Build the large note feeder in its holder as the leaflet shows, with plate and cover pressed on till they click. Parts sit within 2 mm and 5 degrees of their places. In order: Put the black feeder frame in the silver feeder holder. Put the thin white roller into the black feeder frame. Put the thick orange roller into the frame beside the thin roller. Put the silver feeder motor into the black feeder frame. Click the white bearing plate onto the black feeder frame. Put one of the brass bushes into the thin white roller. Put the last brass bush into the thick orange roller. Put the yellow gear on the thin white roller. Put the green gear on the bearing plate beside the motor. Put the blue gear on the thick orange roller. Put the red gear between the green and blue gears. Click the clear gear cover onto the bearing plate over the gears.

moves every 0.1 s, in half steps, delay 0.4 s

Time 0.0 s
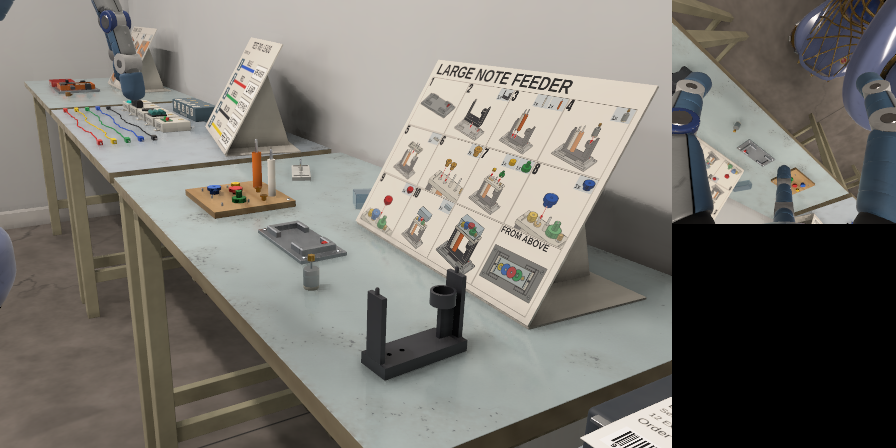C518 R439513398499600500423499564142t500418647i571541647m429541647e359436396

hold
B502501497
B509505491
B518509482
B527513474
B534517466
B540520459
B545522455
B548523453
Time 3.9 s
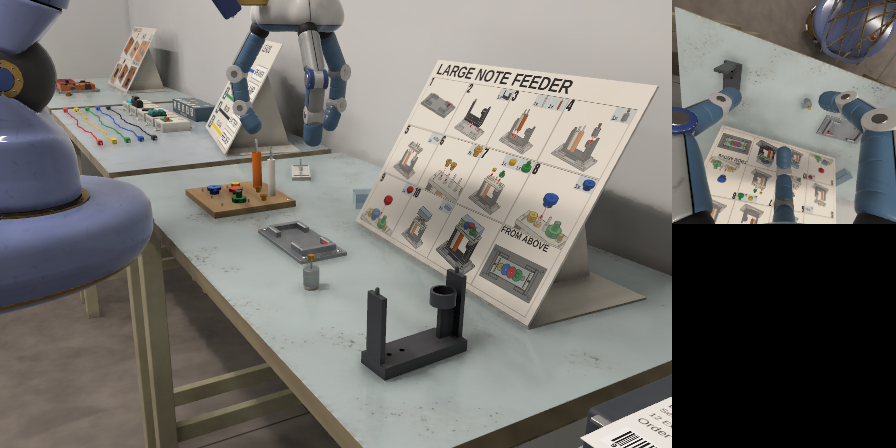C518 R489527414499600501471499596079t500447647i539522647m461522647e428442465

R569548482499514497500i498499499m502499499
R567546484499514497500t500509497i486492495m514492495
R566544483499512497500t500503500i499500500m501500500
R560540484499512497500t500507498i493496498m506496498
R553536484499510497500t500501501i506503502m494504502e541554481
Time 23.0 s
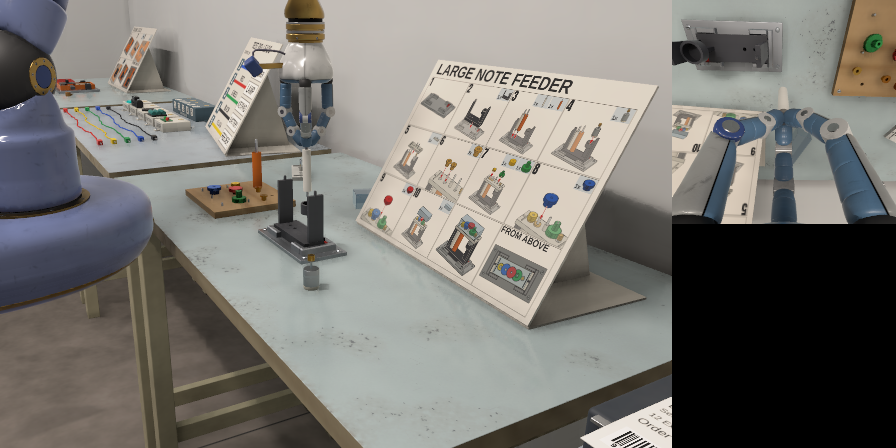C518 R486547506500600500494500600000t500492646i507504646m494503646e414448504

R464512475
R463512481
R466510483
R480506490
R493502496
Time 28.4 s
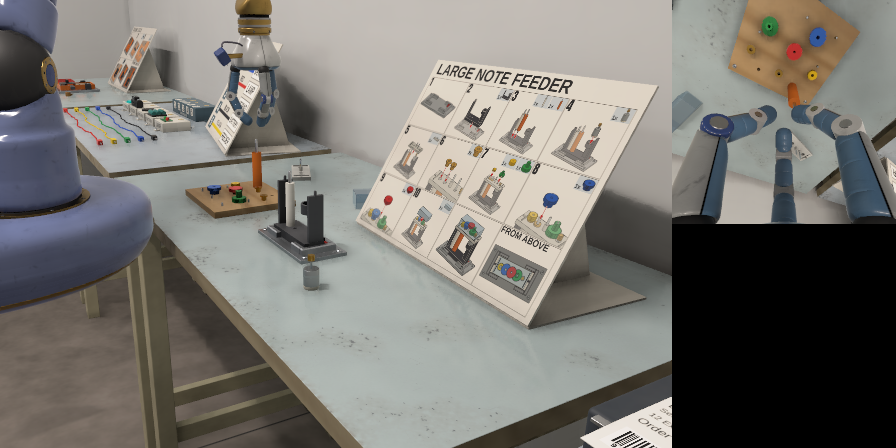C518 R461546550499600500455500589018t500483646i515508647m485508647e399451512

R499514497
R499528497
R500532500
R498528499e499512513
R498526499
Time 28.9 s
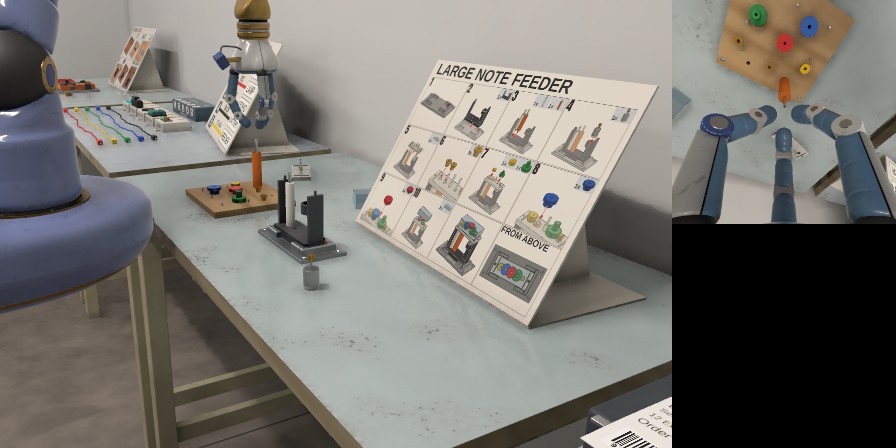C518 R460548555499600500456499590018t500483646i515508647m485508647e399452514

R500524500
R500514500
hold
R500500500
hold
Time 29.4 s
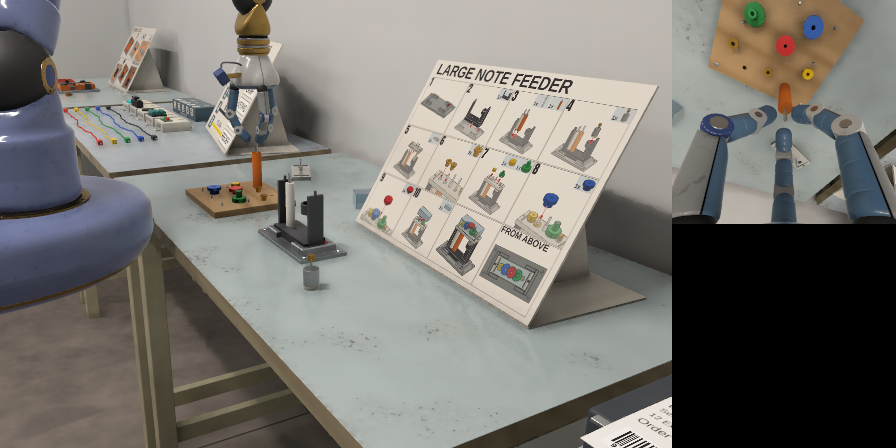C518 R460556555499600500456499590018t500483646i515508647m485508647e399454517

hold
hold
Rt500504500i496498500m505498500
hold
Rt500504500i496498500m505498500
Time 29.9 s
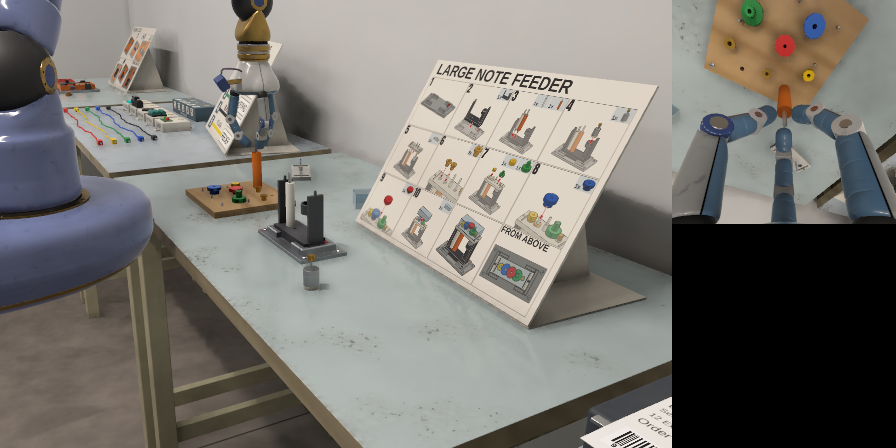C518 R460558555499600500456499590018t500483646i515508647m485508647e400455518

Rt500505500i495497500m505497500
Ri495497500m505497500
Rt500504500i495497500m505497500
Rt500505500i495497499m505497499
Rt500501500i498499499m502498499
Rt500504497i493496495m507496495
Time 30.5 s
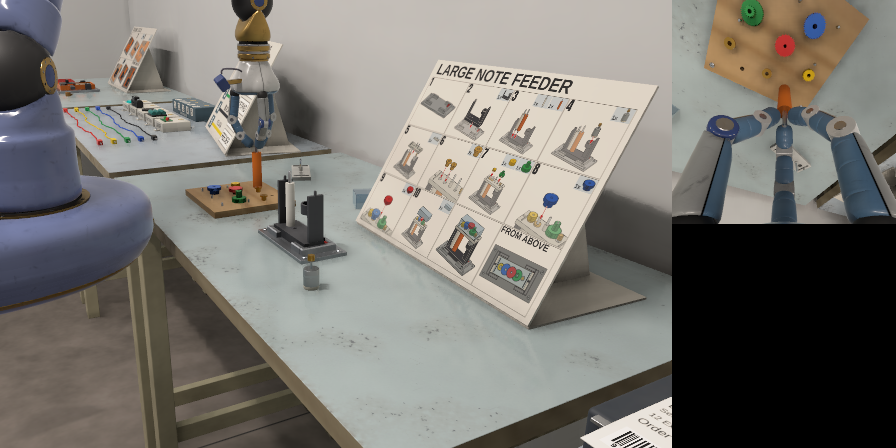C518 R460558555499600500456499590009t500488646i511506647m490506647e400455518

Rt500508495i488493492m512493492
Rt500511493i485492490m515492490
Rt500510494i486493491m513492491
R500486500
R500466500i487492492
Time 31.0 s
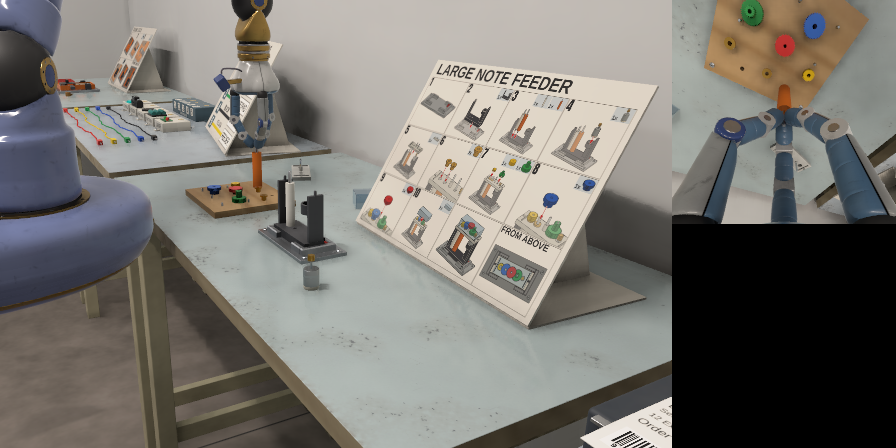C518 R460557555499600500456499590002t500491647i508504647m493504647e400455518

R500446496m513493492
R504436491
R517444470e497478472
R536468437e508480469
R547488412500498500500e519480467
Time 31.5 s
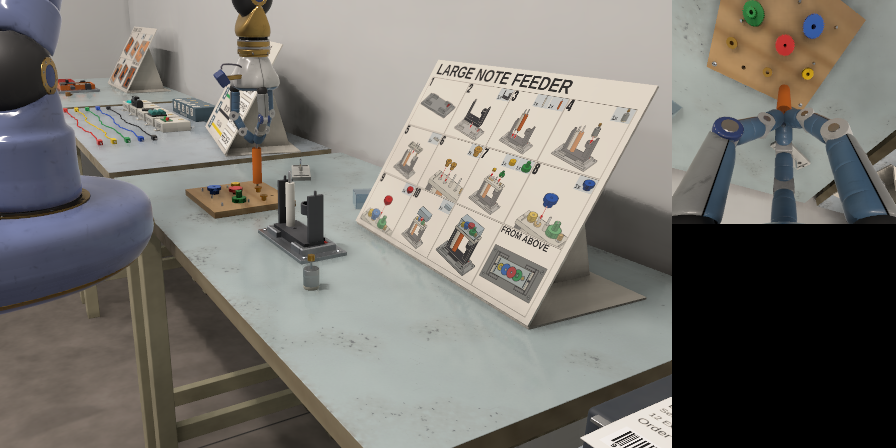C518 R460554555499600500456499590000t500491646i507504646m494503646e399454516

R553500399
R554504397498498499500
R554506397
R554506397498498499500e534494481
R554506397498498499500e536500485
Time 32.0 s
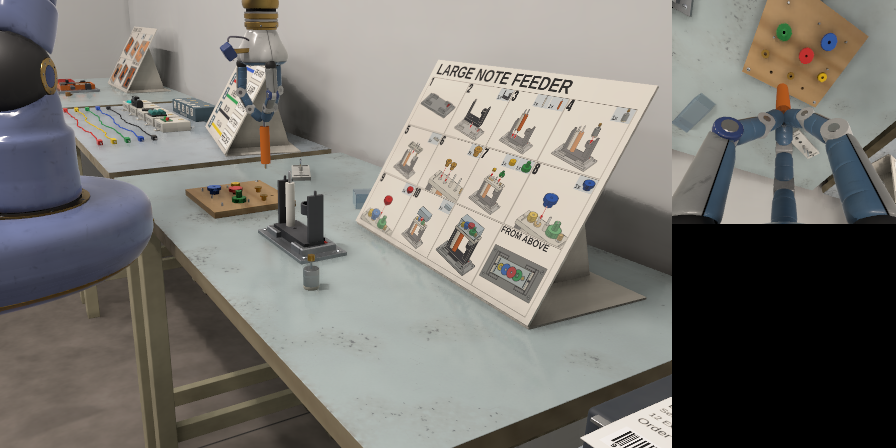C518 R466543543499600501455499589000t500491646i507504646m494503646e401448508

R554506397e540502485
R555506395498498499500
R545508401
R528510409
R502512427
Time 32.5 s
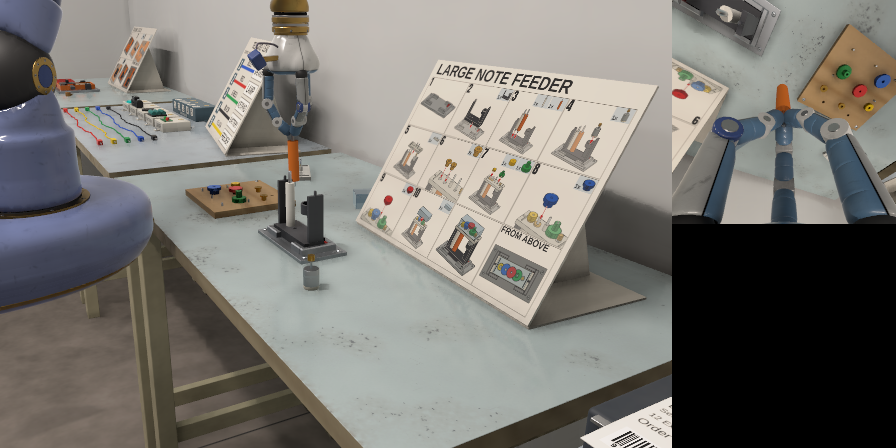C518 R481545515500600501453499588000t500491646i507504646m494503646e410445501

R477514454
R463514472e480488487
R461514480
R471510486
R487504491
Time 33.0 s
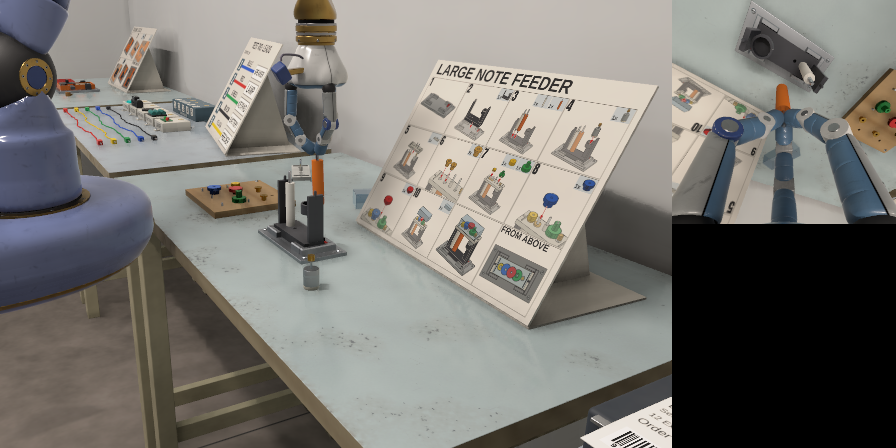C518 R490548491500600501453499588000t500491646i507504646m494503646e419445494

R497500498
hold
hold
R496500507
R493500515
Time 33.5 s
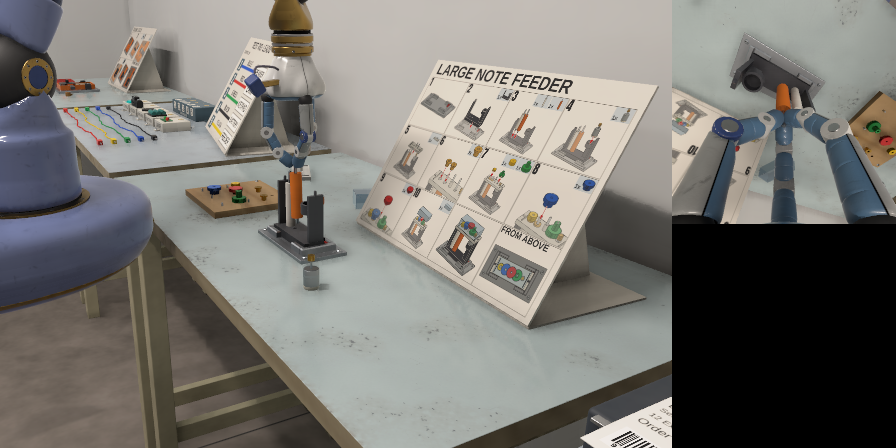C518 R482551486501600501453500588000t500491646i507504646m494503646e415442491

R495502511
R498506503
R500508500
R500510500
R500510500
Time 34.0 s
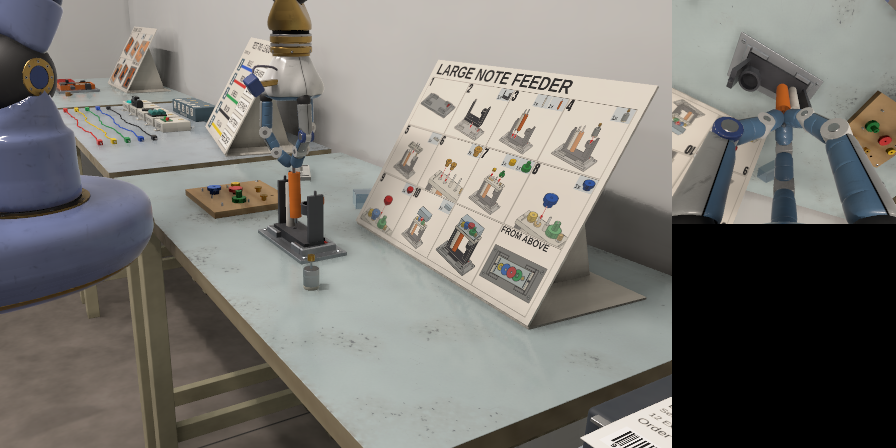C518 R481551487500600500453500588000t500491646i507504646m494503646e414442491

R501512498
R501512498
R502512497
R502508497
Ri487491491
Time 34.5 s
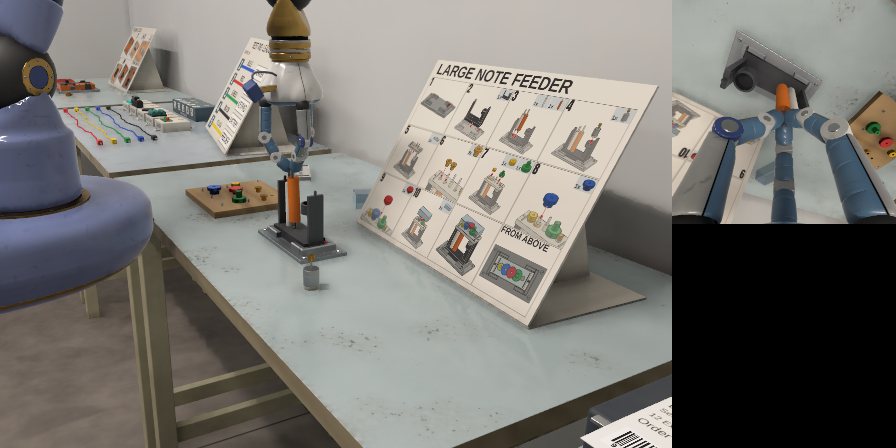C518 R481553487500600500453500588000t500491646i507504646m494503646e415443492

hold
hold
Rt500505498i493496496m506496497
Rt500501500i500501500m501500500
Rt500499500i501501500m499501500
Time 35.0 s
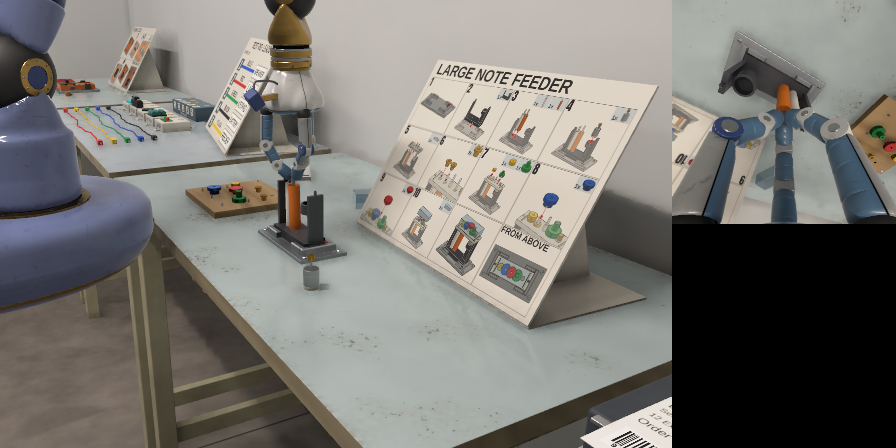C518 R481556487500600500453500588000t500491646i507504646m494503646e417444493

Rt500499499i501501500m499501499
Rt500498499i501501499m498501499
Rt500497500i502501500m498501500
Rt500493500i506504500m493504500
hold
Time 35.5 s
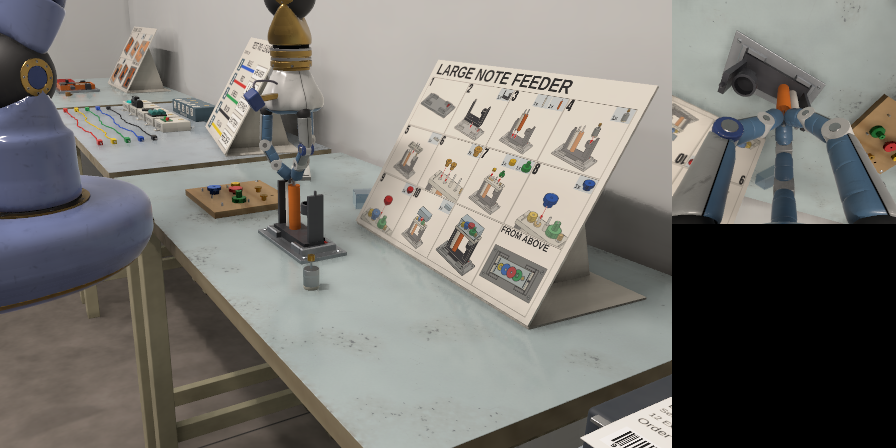C518 R481556487500600500453500588003t500490646i509505647m493504647e417443493

Rt500496500
Rt500499501
hold
hold
R500480500
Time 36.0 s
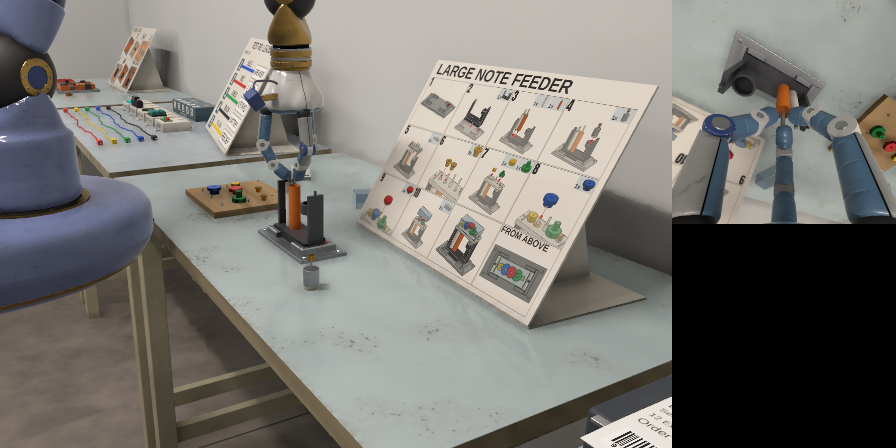C518 R481556487500600500453500588014t500484646i513508646m488507646e417443493

R500458496500502500500
R506448473500516500500e480488483
R510452447500534500500
R516464427499548502500
R519480412499558502500
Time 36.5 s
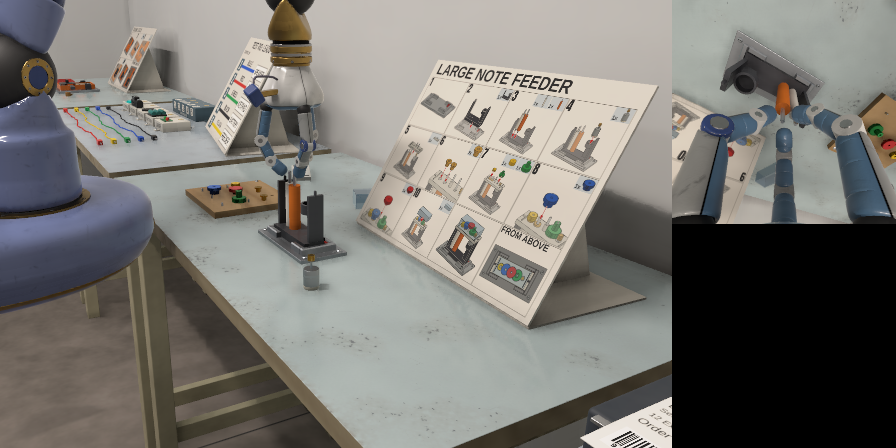C518 R481553487500600500453500588019t500483647i515509647m485509646e416443492

R520498406500562500500
R520514406500562500500e551522514
R520532410500558500500
R519546415497556501500
R516552420497552501500
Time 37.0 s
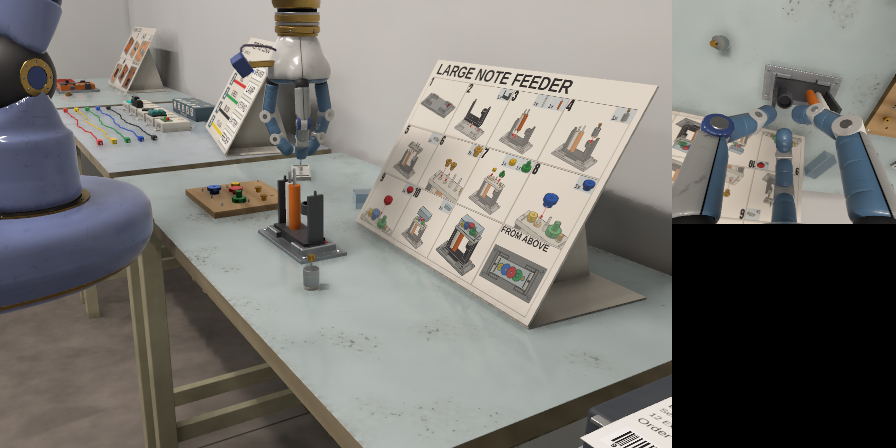C518 R485544470500600500490500599019t500483647i515509647m485509646e415441488

R514552430498544499500
R510546454499528497500e552532497
R504538479499514497500
R500522496
R499508497500502500500
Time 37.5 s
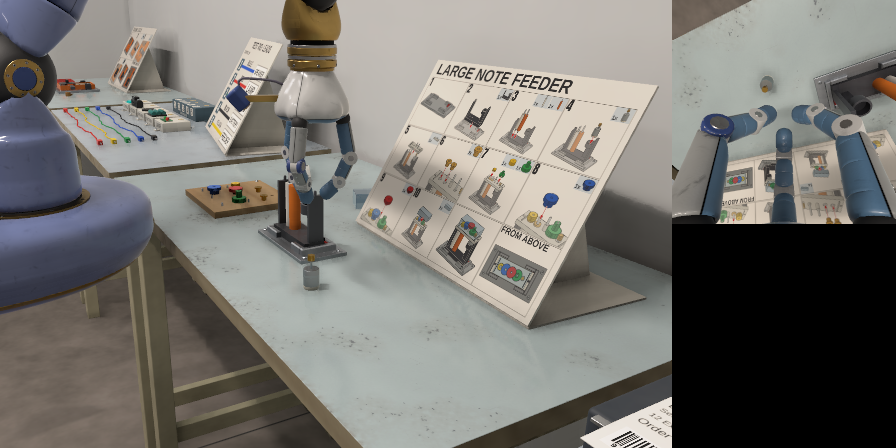C518 R490554447499600500541500591019t500483647i515509647m485509646e432449489

R500500500
hold
hold
hold
R497510498t500498500i502501500m498501500
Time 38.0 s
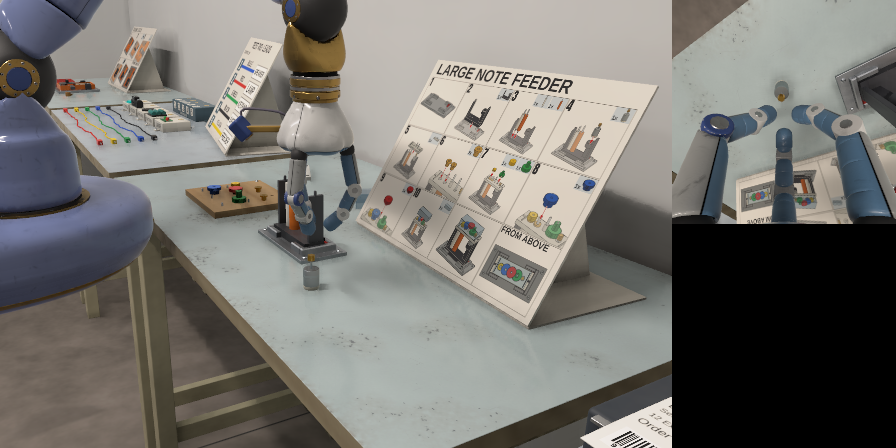C518 R491561443500600500550500587019t500483647i515509647m485509646e441454489

R493522496499498502500
R494524494
R496522495501500503500
R497526498
R498528499
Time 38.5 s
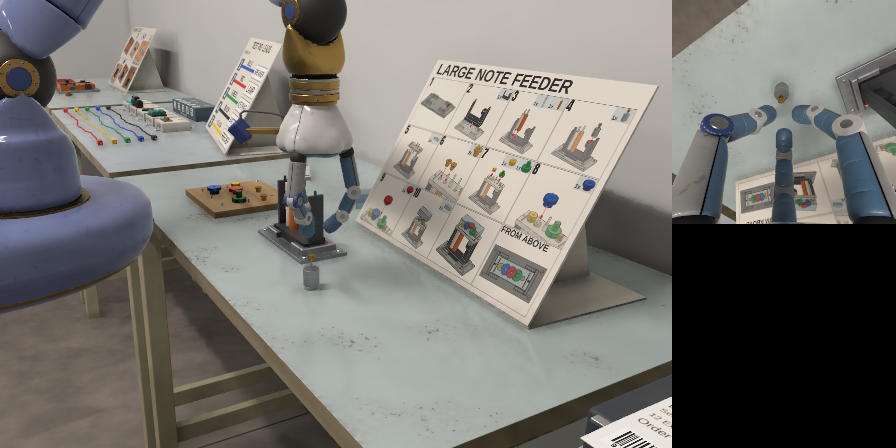C518 R491562443500600500550500587019t500483647i515509647m485509646e441454489

R498528499
R500524500
R500514500
R500504500
hold
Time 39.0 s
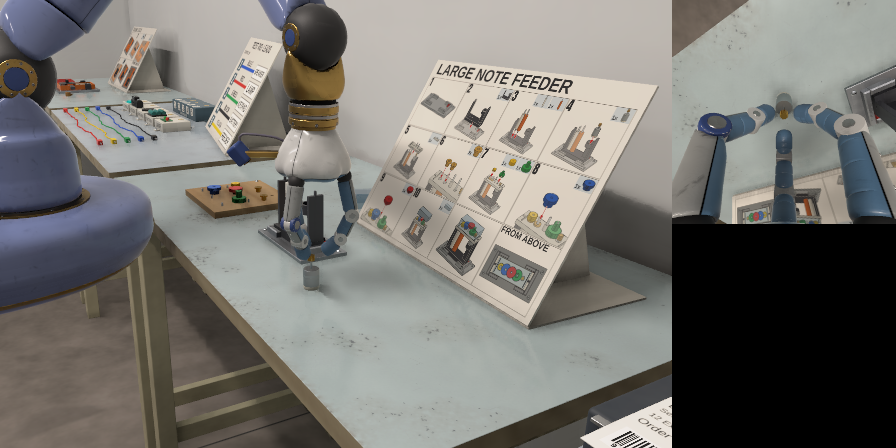C518 R490569442498600500549501587023t500481647i517510647m483510646e445457488

hold
Rt500505500i496497500m504498500
hold
Rt500505500i496497500m504498500
Rt500505500i495497500m504497500
Rt500505500i495498500m504497500
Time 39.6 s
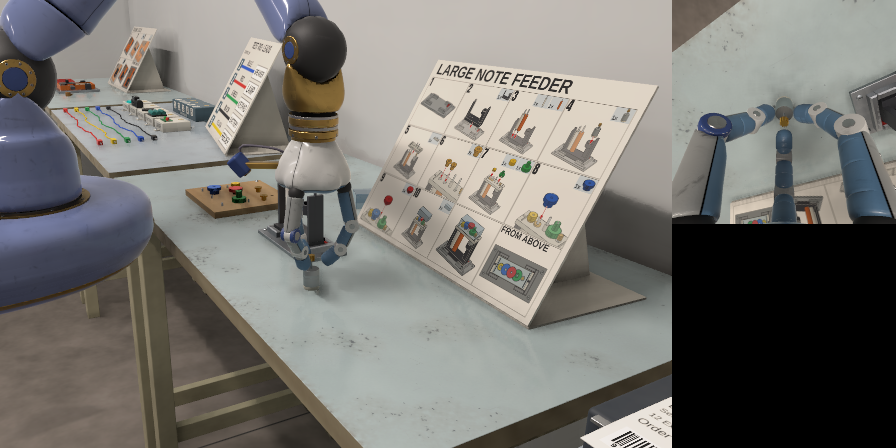C518 R490572442498600500549501587023t500481647i517510647m483510646e447459487

Rt500505500i495498500m504497500
Rt500505500i495497500m504498500
Ri495497500m504498500
Rt500503498i496497497m504498498
Rt500508495i490494493m510494494
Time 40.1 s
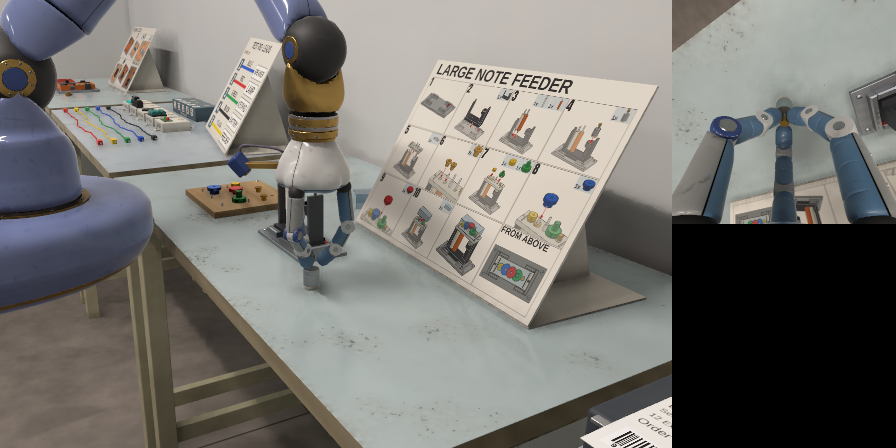C518 R490572442498600500549501587007t500489647i510506647m489506647e447459487

Rt500512492i484491488m515491489
Rt500513492i483490488m516491489
R500490500i484491489
R500470500t500508496i489493493m510494494e486490507
R500452500
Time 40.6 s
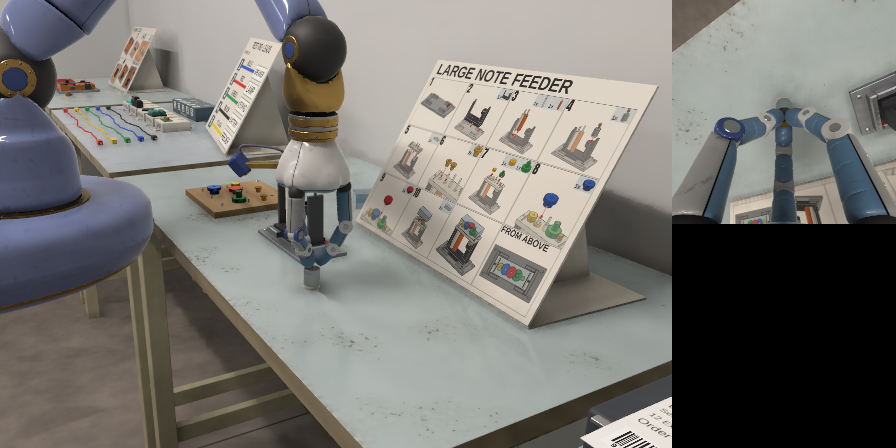C518 R490572442498600500549501587003t500491647i508505647m491505647e447459487

R499444502t500509496i488493493m511494493
R499440509t500511495i487492492m513493492
R498436522t500512493i485491490m514492490
R496436543500502500500t500513493i484491489m515492490e450476522
R495440563
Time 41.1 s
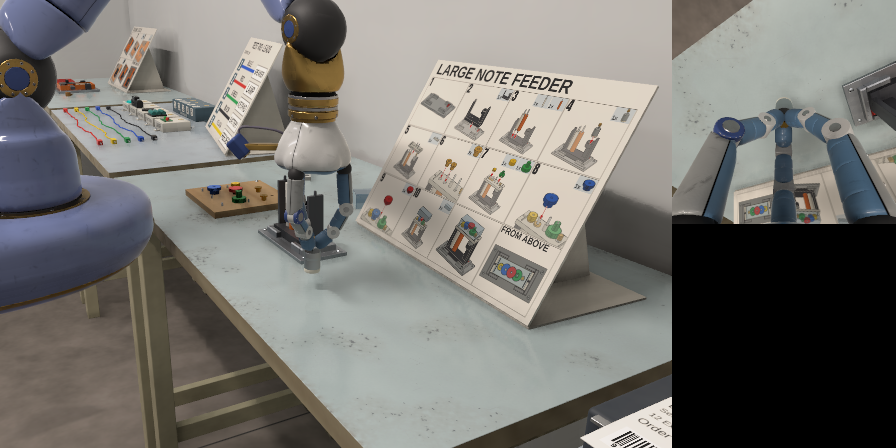C518 R490565442498600500549501587002t500491646i508505646m492504646e444456488

R495446582500502500500t500512493
R495448589500502500500
R494454591500504500500e441488529
R494460591e448494529
R493490577501502498500e468502527
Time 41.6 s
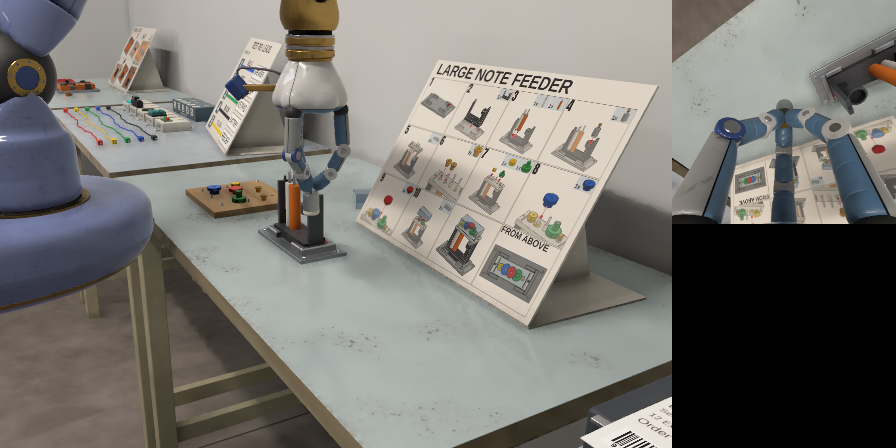C518 R489548453499600500550501587002t500492646i508505646m492505646e431449492

R497534548
R500558522
R500554507502500501500t500511494i486491491m513492492
R499534502t500512493i484490489m514491490
R498516499
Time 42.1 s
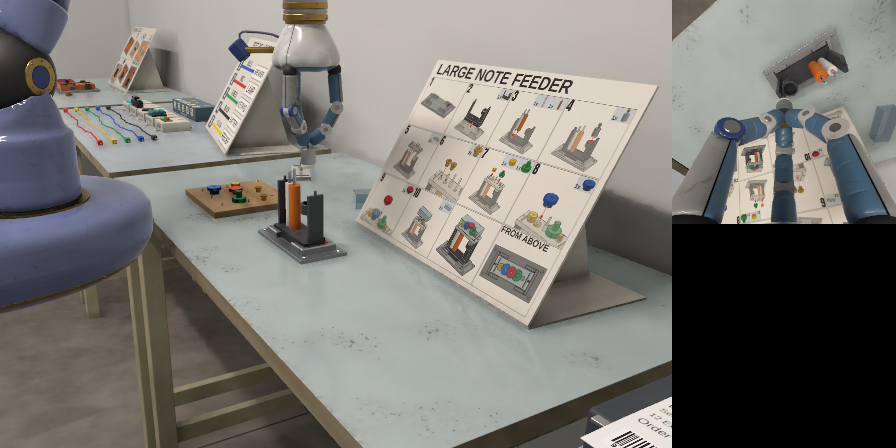C518 R487541475501600499552500585002t500492646i508505646m492505646e416446499

Rt500510494i487492491m512493492
R500498500t500508496i489493493m510494494
hold
R500502500
R502506497
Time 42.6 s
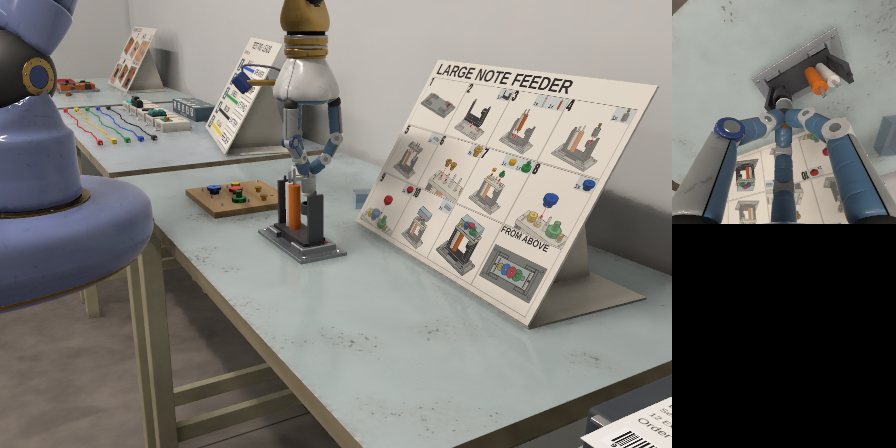C518 R487551476500600500552500585002t500492646i508505646m492504646e421449502

R502508497
R501510498
R500512500
R500512500
R500512500
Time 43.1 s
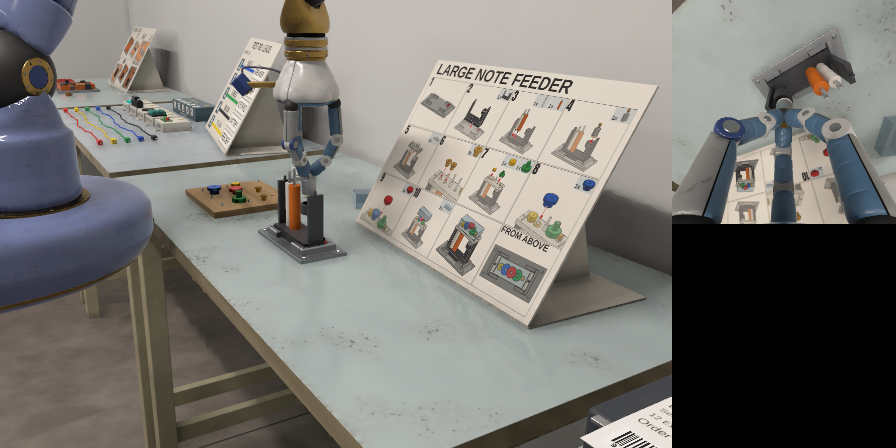C518 R487552476500600500552500585002t500491646i508505646m491504646e421449502

R501514498
R501512498
hold
hold
hold
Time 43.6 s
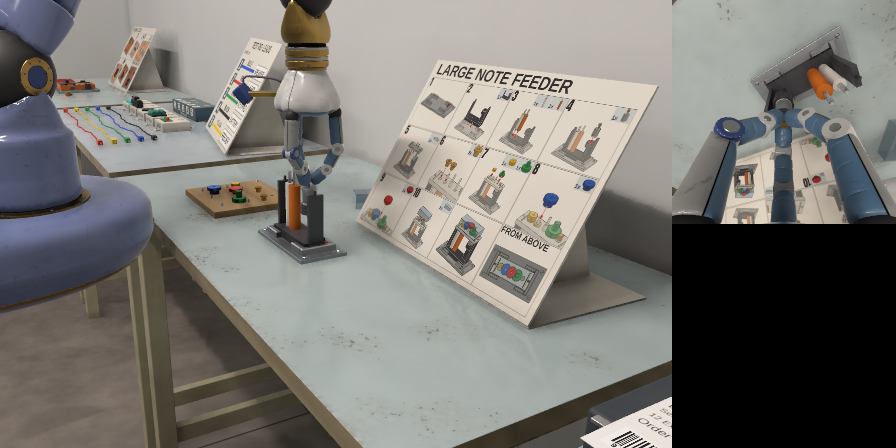C518 R487555476500600500552500585002t500491646i508505646m491504646e423450502

R500500500t500505498i495497497m505497498
Rt500501500i499500500m501500500
Rt500499500i501500500m499500500
Rt500498500i501501500m499501500
Rt500498499i502501499m498501499
Rt500497499i502501499m498501499
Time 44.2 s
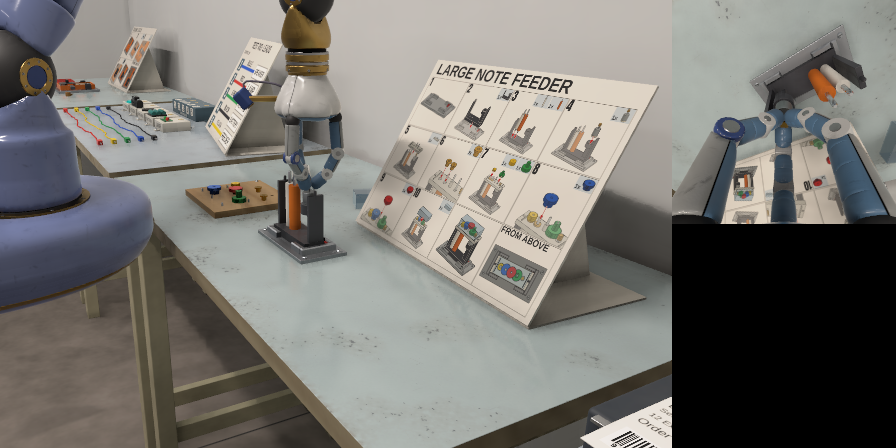C518 R488556476500600500552500585003t500491647i508505646m491504646e424451503

Rt500494500i505503500m495503500
hold
hold
Ri502501500
Rt500499500
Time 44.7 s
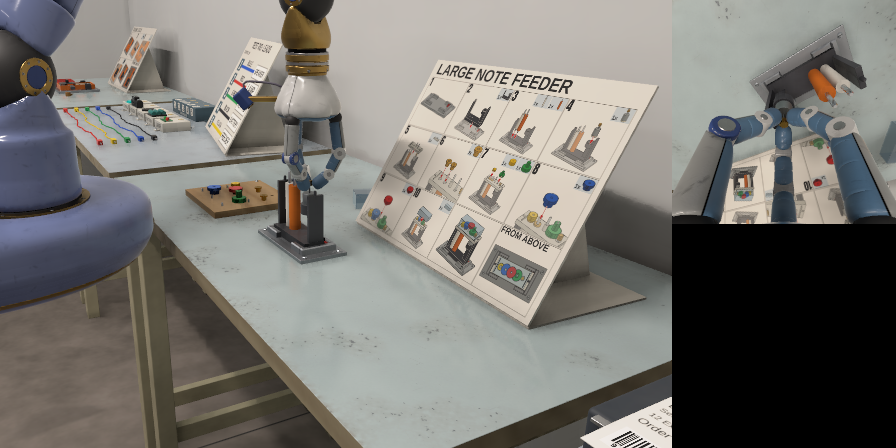C518 R488556476500600500552500585009t500488646i510506646m489506646e424451503

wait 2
R500476500e487496501
R499452502e476488497
R498438522500494500500e463482495
R497442548500488500500e458484499
R493462581499482502500e460494510
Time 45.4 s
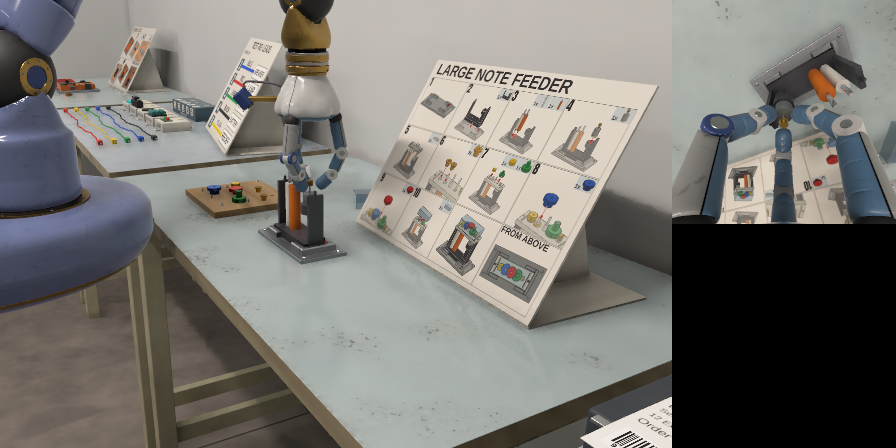C518 R487556475500600500552500585019t500482647i515509646m485508646e424451503

R492484604499476502500e467502522
R492498616500472500500e473508528
R492502616502472501500e479512529
R490502615502472501500e483516530
R492504616502472501500e488518530
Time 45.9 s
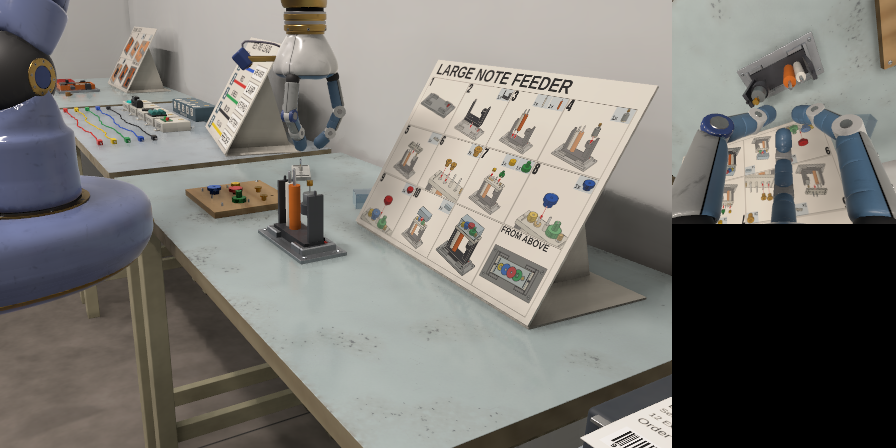C518 R486543488500600500543500590019t500482647i515509646m485508646e414448503

R490508615503472499500e491522532
R490512615503472499500
R490516615501472498500
R493520614500474500500
R492522612502474501500e507540540
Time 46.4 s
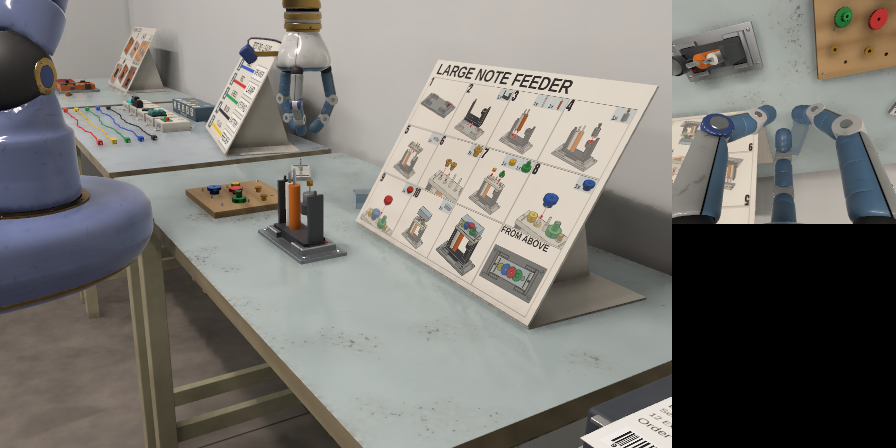C518 R484544519500600499519501598019t500482647i515509646m485508646e409451511

R492526612503472499500e509544541
R492528612503472499500e511548538
R492532609503474499500e517552537
R492534609503474499500e521556537
R492536609503474499500e525562535
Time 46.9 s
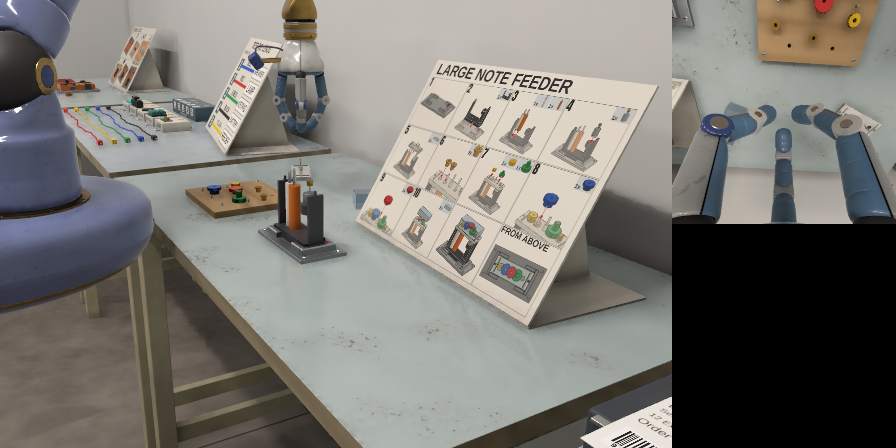C518 R482549549500600499494501600019t500482647i515509646m485508646e409460521

R494538606503474499500e531570534
R495536597503476499500
R495528578503482499500
R499520554503488499500
R500510529503494499500
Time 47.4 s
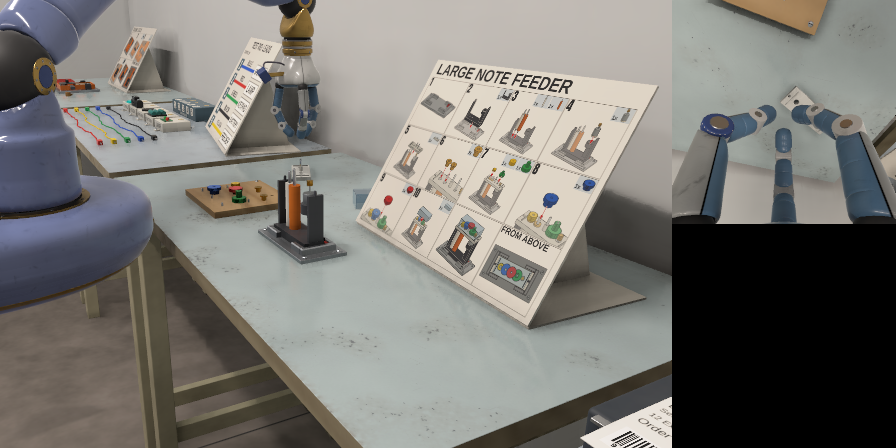C518 R479558579500600499470501595019t500482647i515509646m485508646e414476532

hold
hold
hold
R505512496
R507524493502502501500
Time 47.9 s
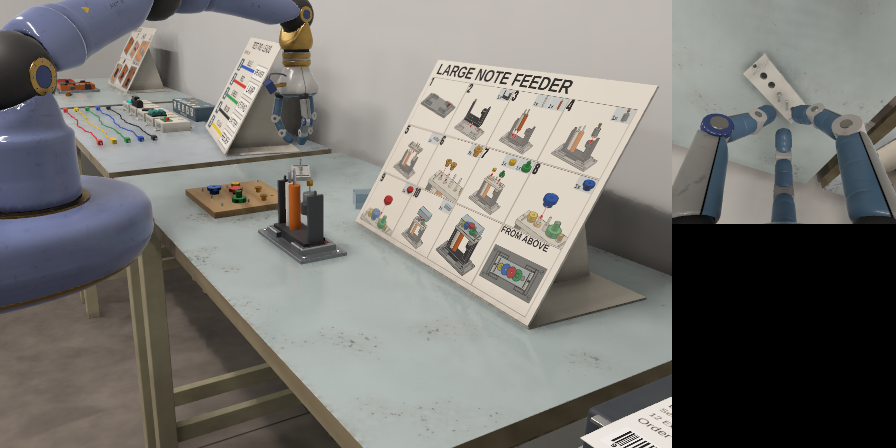C518 R478563594500600499458501591019t500482647i515509646m485508646e421491537

R507528493502504501500
R507526493
R503528495500502500500
R501528498
R500528500
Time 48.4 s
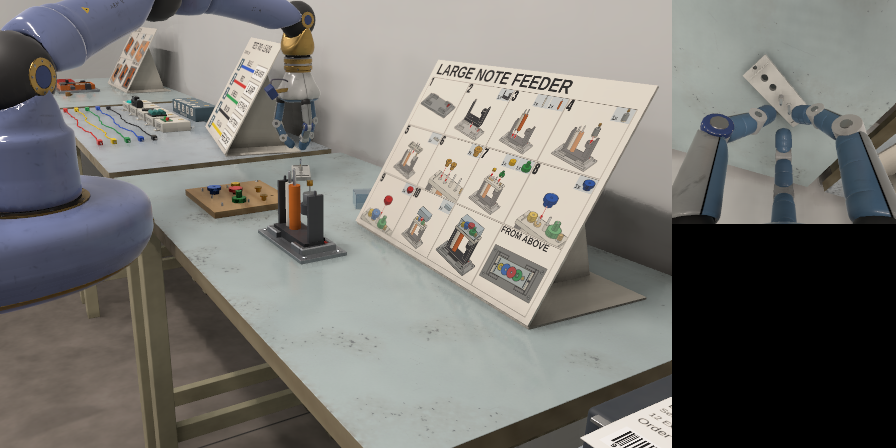C518 R479567593499600500459499591019t500482647i515509646m485508646e422491537

R500524500
R501514498
hold
hold
R500500500
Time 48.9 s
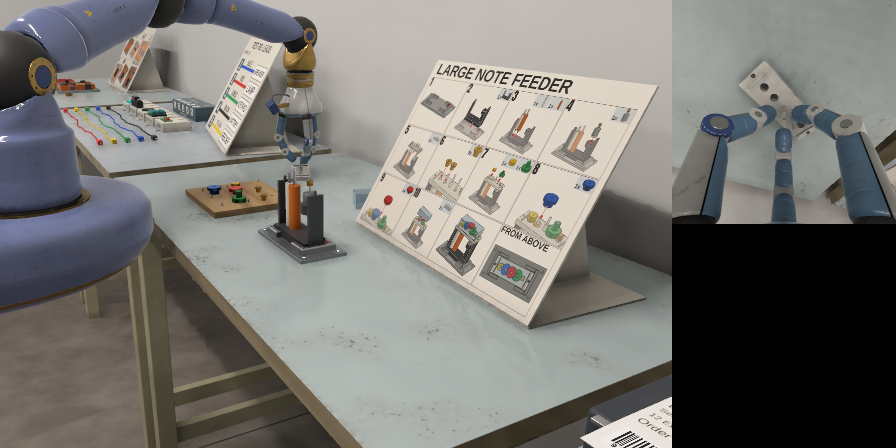C518 R480573592499600500460499592019t500482647i515509646m485508646e422494537

Rt500503500i498499500m502499500
Rt500505500i496498500m504498500
Rt500505500m504498500
Rt500505500i496497500m504498500
Rt500505500i496497500m504498500
Rt500505500i496497500m504498500
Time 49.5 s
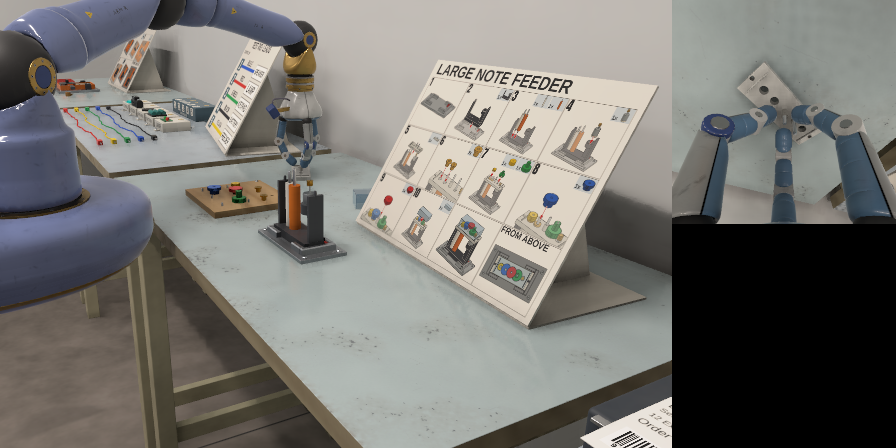C518 R480575592499600500460499592017t500484647i514508646m485508646e422494537

Rt500506500i496498500m505498500
Rt500505500i495498500m505498500
Rt500501500i499500500m505497500
Rt500504497i495497497m504497497
Rt500507496i491494494m508495494
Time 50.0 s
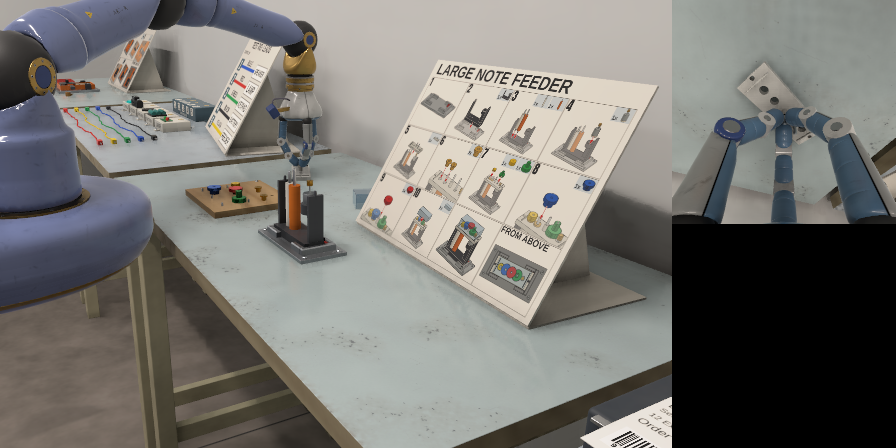C518 R480575592499600500460499592003t500491647i509505647m491505647e422494537

Rt500506496i493495495m505497495
R500496500t500505497
R499478497
R501458491500506500500t500504498i494497497m506497497
R502450463500526500500e477456492
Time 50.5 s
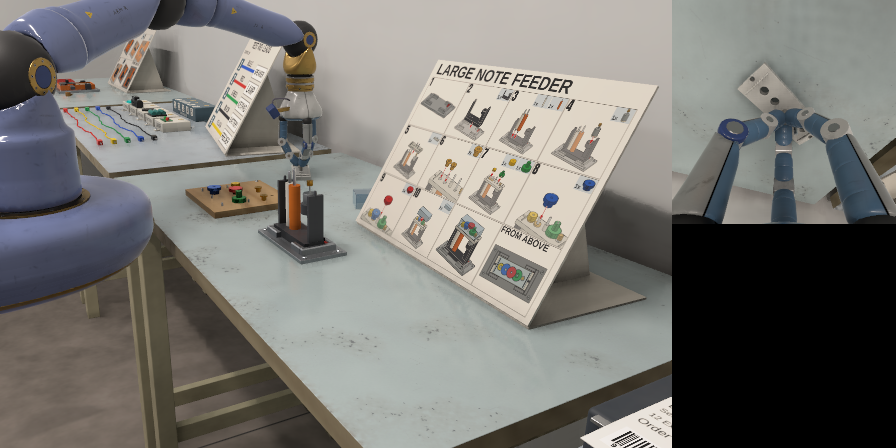C518 R480575592499600500460499592000t500493647i508504647m493504647e422494537

R503452433499548502500e463440488
R502454416499560502500t500505498i493496496m507497497
R504454410500566500500t500506497i492495495m508496496
R504456405497566501500
R502456404497566501500m508496495
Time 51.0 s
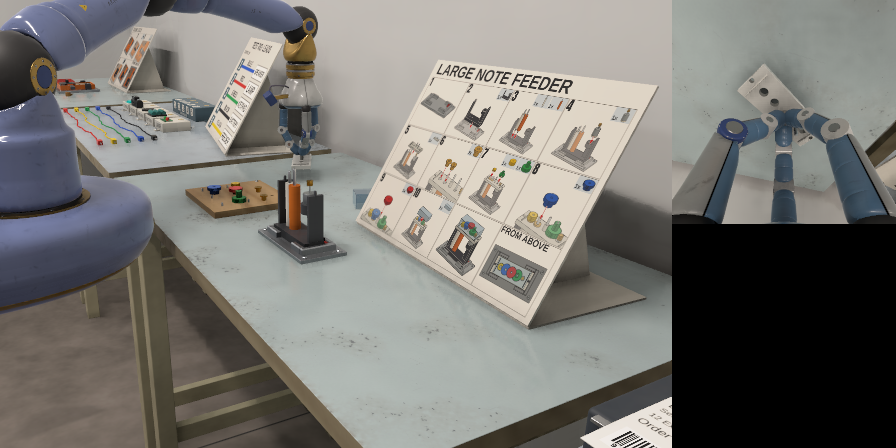C518 R480567587499600501472499596000t500493646i507505647m492504646e420489536

R503458407497566501500e472458477
R504462405497568501500e474468481
R506466406497568501500e479470481
R505466408497566501500e484472480
R503470407497566501500e486476481
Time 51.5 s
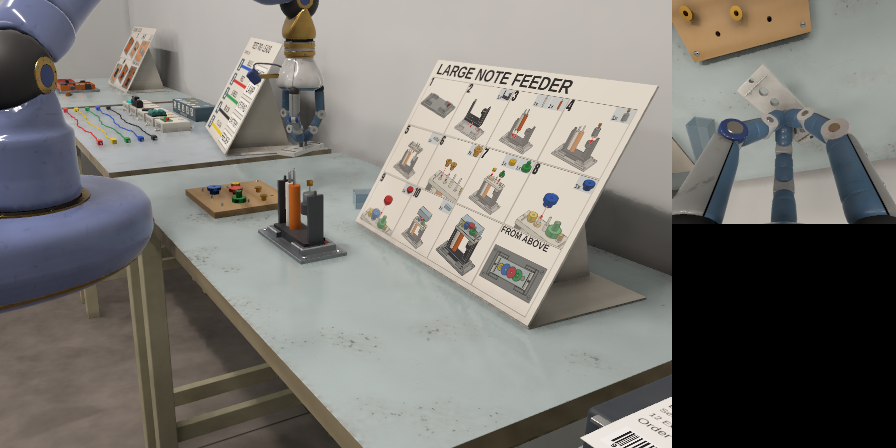C518 R481557565499600501525499597000t500494646i507504646m493504646e411471530

R503474407497568501500e488482485
R504476405499568502500e493484488
R504480405499566502500e497488491
R504484405497566501500
R505488408497566501500
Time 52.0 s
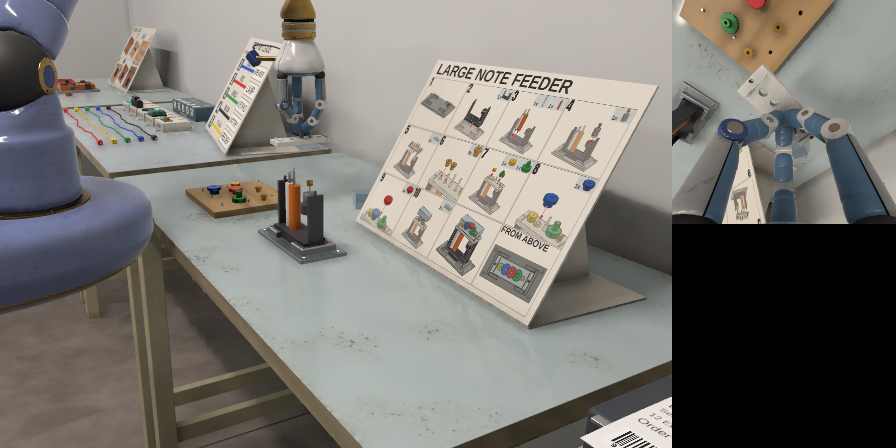C518 R482547538500600501580500560000t500494646i507504646m493504646e405463524

R505490408497566501500
R505494408498566499500e513506501
R503494407498566499500e518510505
R503494407497566501500e526510505
R505496411497564501500e532510502
